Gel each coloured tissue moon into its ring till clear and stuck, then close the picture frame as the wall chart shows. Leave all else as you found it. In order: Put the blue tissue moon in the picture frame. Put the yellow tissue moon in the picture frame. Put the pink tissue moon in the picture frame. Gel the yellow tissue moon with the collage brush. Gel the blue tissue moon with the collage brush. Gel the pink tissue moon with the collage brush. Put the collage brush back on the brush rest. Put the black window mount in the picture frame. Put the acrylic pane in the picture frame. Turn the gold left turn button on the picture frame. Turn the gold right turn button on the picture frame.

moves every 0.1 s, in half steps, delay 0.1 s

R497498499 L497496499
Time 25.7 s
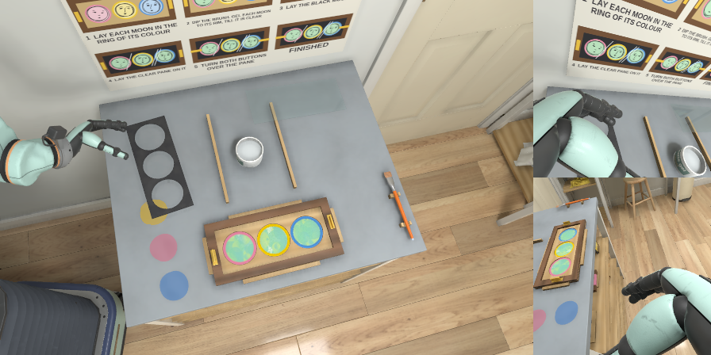C568 R440687221484560578590542487081t513490603i518589604m503590605e392674127 L435685341588547503525460412081t513510603i518411604m503411605e365599342

R497490499e498482496 L497490499
R496472500e495446494 L496474500e498480501
R496456500499500498500e490422494 L494456501499500498500e496464500
R496450500e487420497 L494448501e497458499
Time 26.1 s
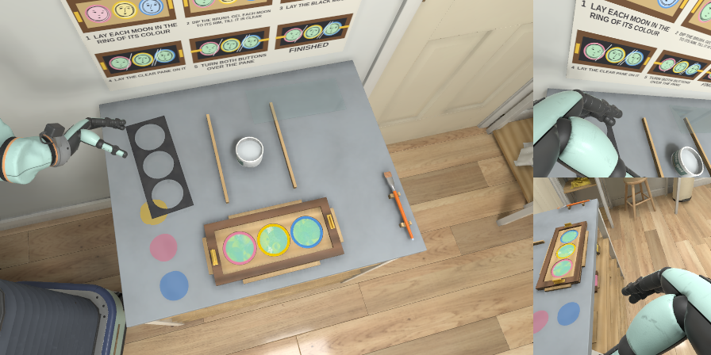C568 R439683221484560578590542487081t513490603i518589604m503590605e391668126 L435681341588547504525460412081t513510603i518411604m503411605e364597342

R496452500e489428501 L496452500e503460501
R499464498e489438501 L500464500e510466502
R504482498e494458501 L503480501501500502500e512480501
R502496499501500502500e498482501 L502494499
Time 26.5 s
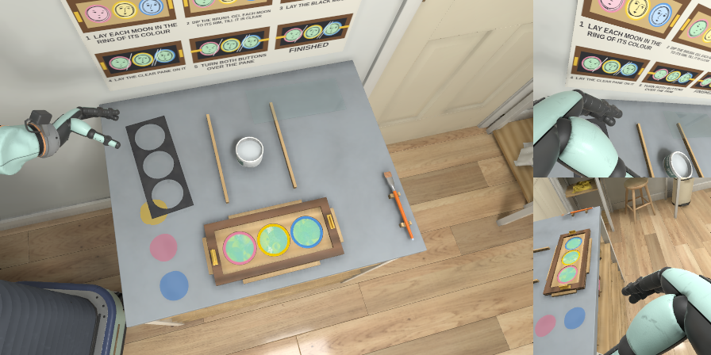C568 R439674221484560578590541487081t513490603i518589604m503590605e388650126 L434672341588546504525460412081t513510603i518411604m503411605e364586342

Re503496501
hold
hold
hold
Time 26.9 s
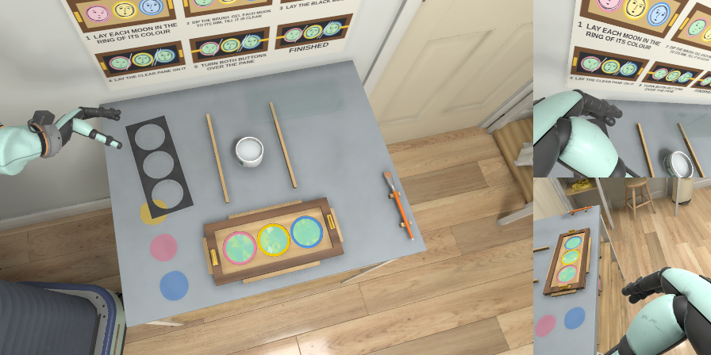C568 R440674221483560578590542487081t513490603i518589604m503590605e388649126 L435672341588547504525460412081t513510603i518411604m503411605e364587342

B500499501
B502497505
B504493510
B505488515
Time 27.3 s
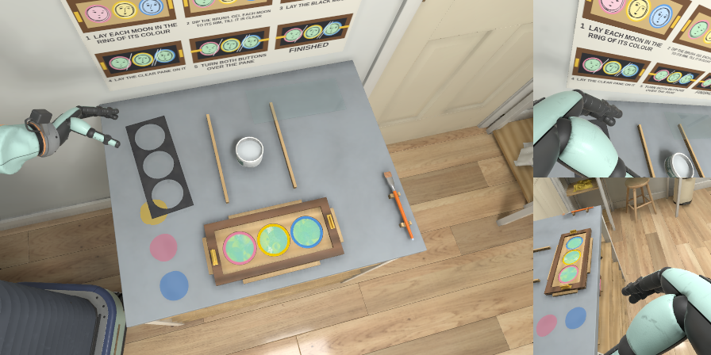C568 R440674222482560578590542488081t513490603i518589604m503590605e391649125 L434672342588547505526460412081t513510603i518411604m503411605e363587341

B508484521
B510481527
B512477532
B514473537
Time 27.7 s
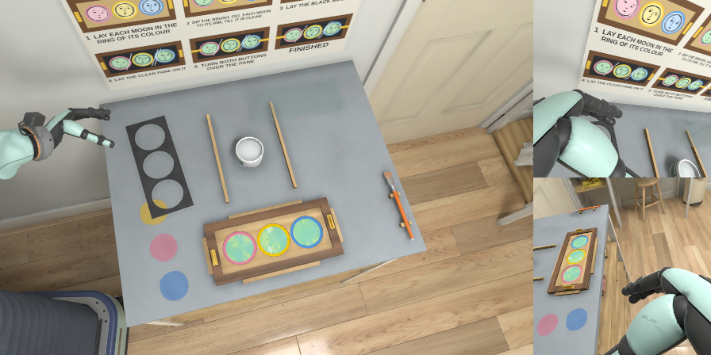C568 R446674222476560576591542496081t513490603i518589604m503590605e404649122 L429672341588547512533460415081t513510603i518411604m503411605e359587335

B516469542
B518466546
R500498496 B520463551
B522459555
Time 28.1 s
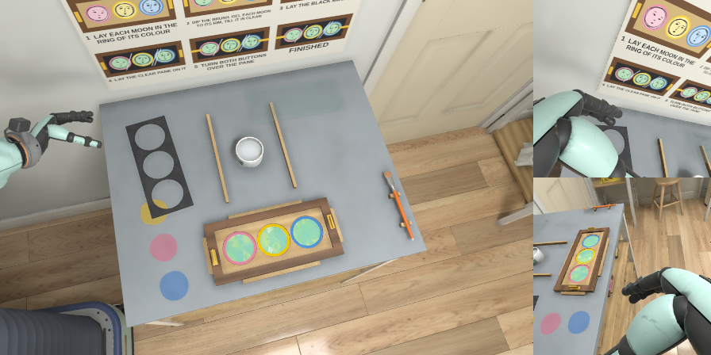C568 R453674224467560573591542507081t513490603i518589604m503590605e421649120 L423672340585547523543460419081t513510603i518411604m503411605e355587327

B523456559
B525454564
B527452567
B528449570
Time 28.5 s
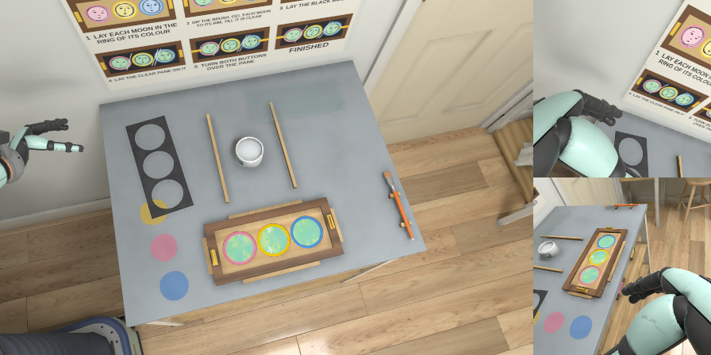C568 R465674228454560565588542524081t513490603i518589604m503590605e452649120 L413672336580547539558460429081t513510603i518411604m503411605e348587311

B529447573
B531446575
B532444578
B533443580
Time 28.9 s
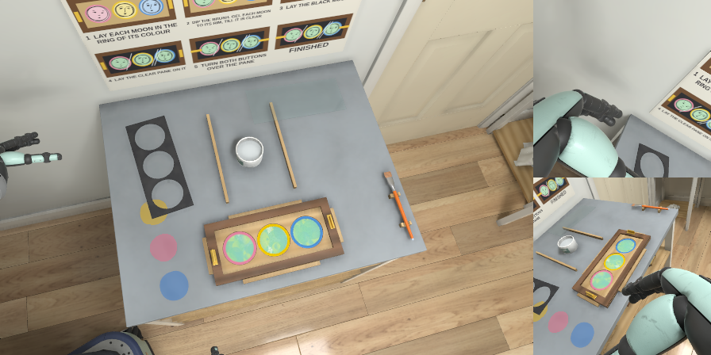C568 R477674236440560553580542543081t513490603i518589604m503590605e489649128 L402672329569547556572460444081t513510603i518411604m503411605e345587291

B533442582
B534441582
B534440583
B534440584
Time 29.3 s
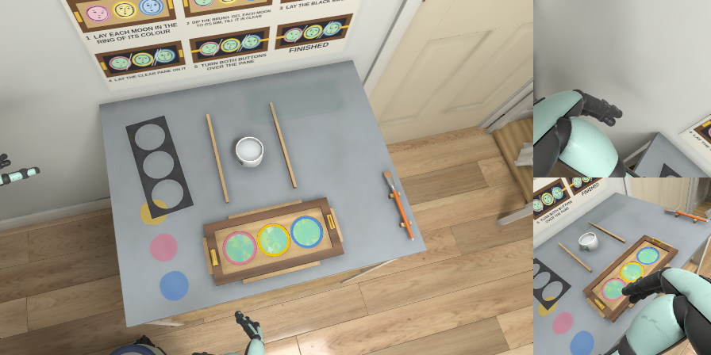C568 R489674248429560536566542562081t513490603i518589604m503590605e527649146 L392672320552547571584460464081t513510603i518411604m503411605e347587268

B534440583
B534440583
B534441583
B534441582
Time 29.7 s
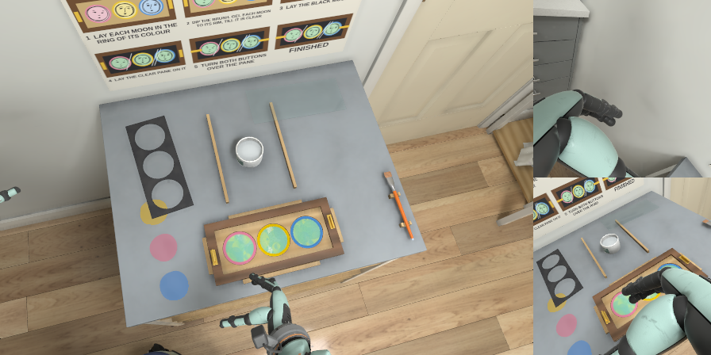C568 R498674265421560514545542579081t513490603i518589604m503590605e567649183 L384672305529547583591460490081t513510603i518411604m503411605e357587240

B533442580
B532444578
B531446575
B530447573
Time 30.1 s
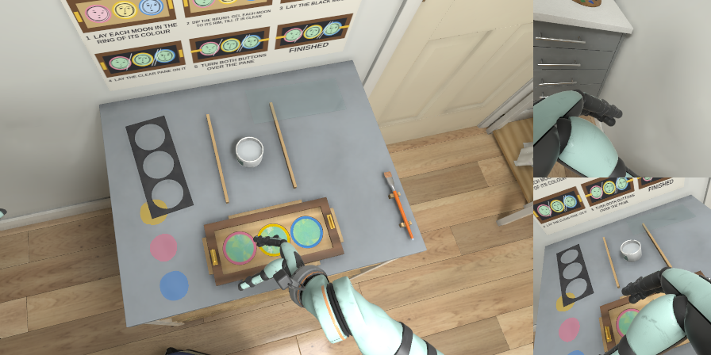C568 R501674281420560494525542587081t513490603i518589604m503590605e588649218 L382672293508547588591460513081t513510603i518411604m503411605e371587223

B529449571
B527451568
B525454564
B524456560
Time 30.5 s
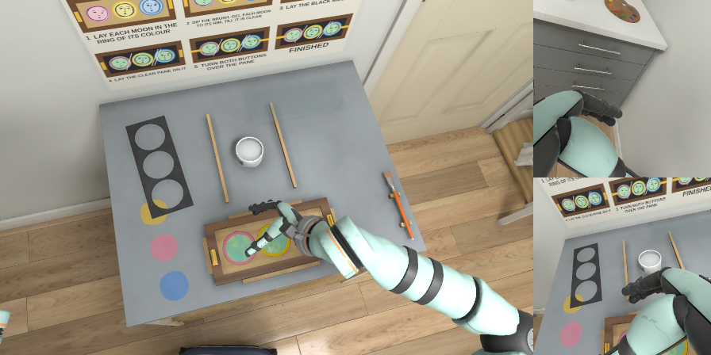C568 R501674294423560479508542590081t513490603i518589604m503590605e598649244 L381672282492547588587460529081t513510603i518411604m503411605e382587213

B523459557
B520462552
B518465548
B517469543
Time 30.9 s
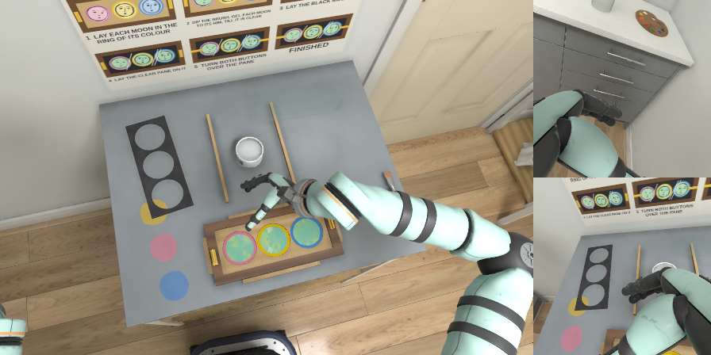C568 R499674306428560465491542590081t513490603i518589604m503590605e603649279 L383672272475547585580460545081t513510603i518411604m503411605e399587203

B515472538
B512475533
B510480528
B509484522
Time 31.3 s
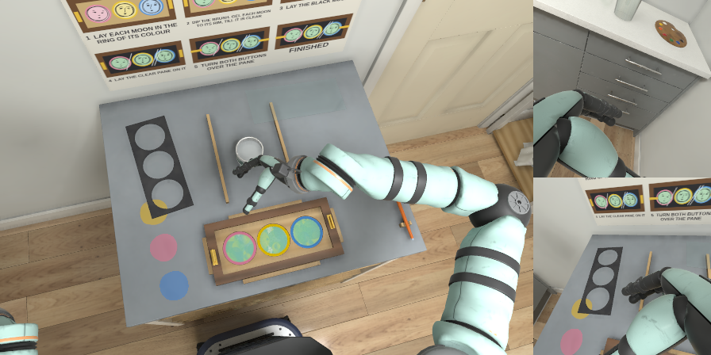C568 R496674312432560458481542589081t513490603i518589604m503590605e603649297 L385672267466547582575460554081t513510603i518411604m503411605e408587200

B507487517
B504491512
B502496506
hold
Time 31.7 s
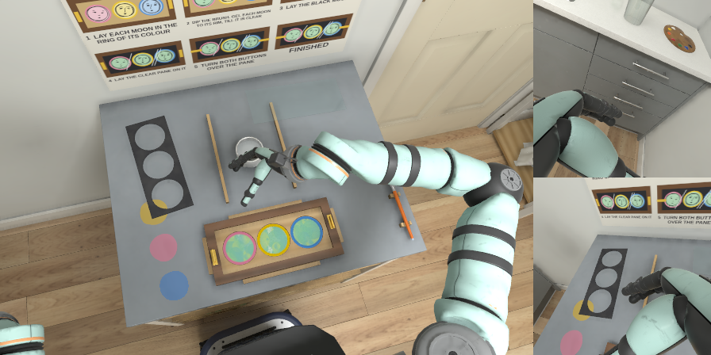C568 R495674315434560455478542588081t513490603i518589604m503590605e602649303 L386672265463547580572460556081t513510603i518411604m503411605e411587199

hold
hold
hold
hold
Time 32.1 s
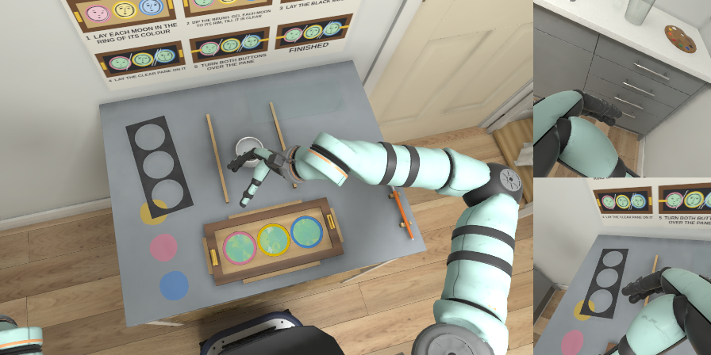C568 R494674314434560455478542588081t513490603i518589604m503590605e602649303 L385672264463547580572460556081t513510603i518411604m503411605e411587199

B499500499
B490500492
B476499480
B465499470
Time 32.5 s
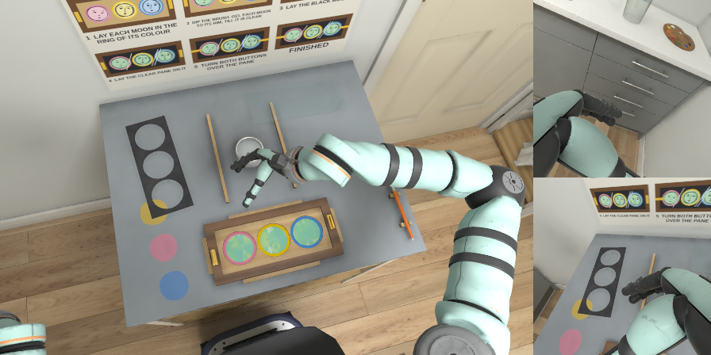C568 R497675314433560456480543588081t513490603i518589604m503590605e604649301 L387673266465547581573460555081t513510603i518411604m503411605e412587198

B464500469
B472500476
B487500489
hold
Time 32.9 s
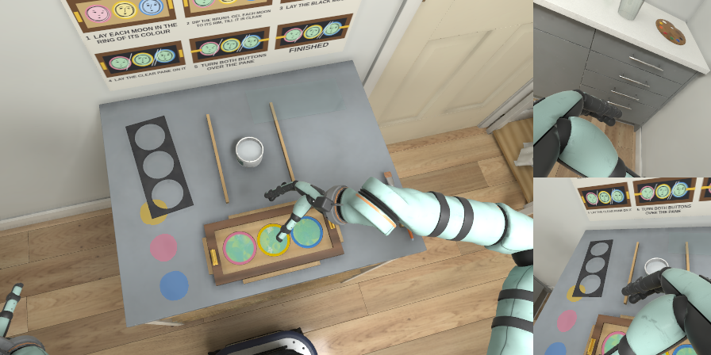C568 R512673297429560463487541590081t513490603i518589604m503590605e617649280 L399670259471546584578460548081t513510603i518411604m503411605e417587194

hold
hold
hold
hold
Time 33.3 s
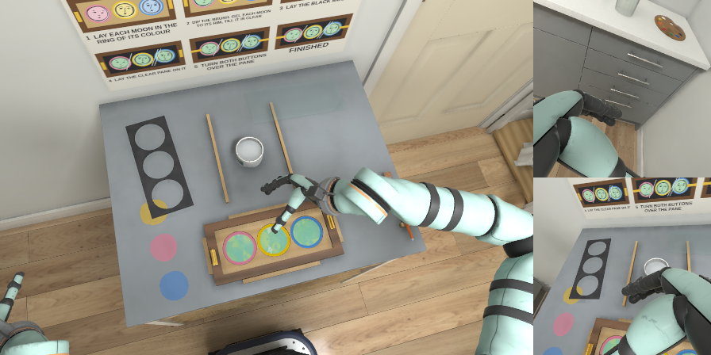C568 R510675302430560461487542590081t513490603i518589604m503590605e617649279 L397672263471547583577460549081t513510603i518411604m503411605e417587194

hold
hold
hold
hold
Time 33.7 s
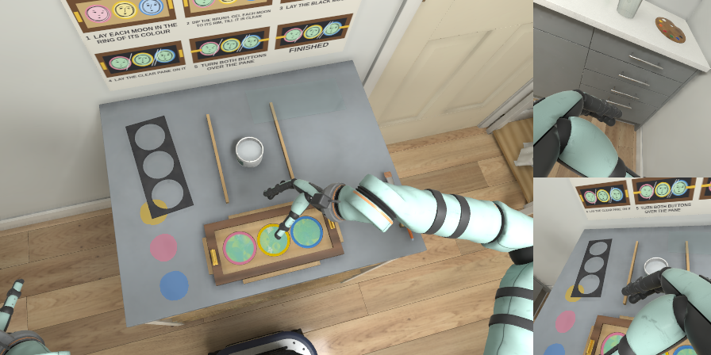C568 R511674300430560462487542590081t513490603i518589604m503590605e617649279 L397672261471547584578460549081t513510603i518411604m503411605e417587194

hold
R503494492498500501500
R500492487490502507500
R494492483480506514500e503510496
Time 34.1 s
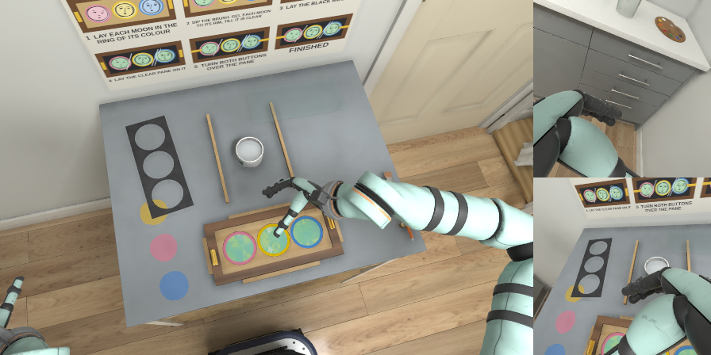C568 R511674300428557460486545588081t513490603i518589604m503590605e617650279 L397672262471547584578460549081t513510603i518411604m503411605e417587194

R490488480470510520500e504512496
R488482477459512525500e510516493
R487476473446516531500e509522491
R489466474436520537500e512526488
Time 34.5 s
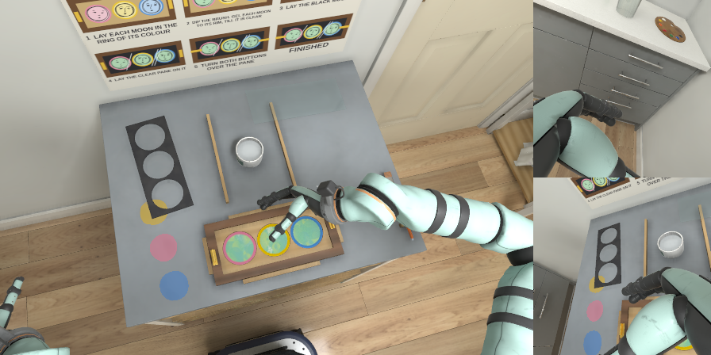C568 R508671295418534455485564576081t513490603i518589604m503590605e618652278 L397672262471547584577460549081t513510603i518411604m503411605e417587194

R491456478424524540500e513530485
R496448488412528544500e515534481
R505442502402530546500e518536478
R515442517393532549500e519538475
